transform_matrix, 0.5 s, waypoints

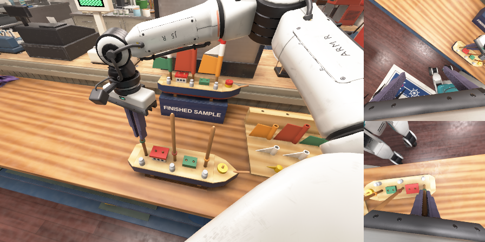R 477 -100 187, 0 1 -100, 86 50 0, 11. L 434 270 516, 0 0 -100, 0 -100 0, 128. Base. Head -32 44. Camera 140 -44 547, 61 -38 -69, -53 -85 0
right matrix: -0.504 0.864 -0.001 0.477 0.864 0.504 0.009 -0.100 0.008 0.004 -1.000 0.187; gripper: 0.011
left matrix: 1.000 0.002 -0.001 0.434 0.002 -1.000 -0.001 0.270 -0.001 0.001 -1.000 0.516; gripper: 0.128
base: 0.000 0.000 0.000
head: -0.563 0.768

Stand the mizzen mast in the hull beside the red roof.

right matrix: -0.504 0.863 0.000 0.476 0.863 0.504 0.008 -0.100 0.007 0.004 -1.000 0.156; gripper: 0.000
left matrix: 1.000 0.002 0.000 0.433 0.002 -1.000 -0.001 0.270 0.000 0.001 -1.000 0.516
head: -0.560 0.766
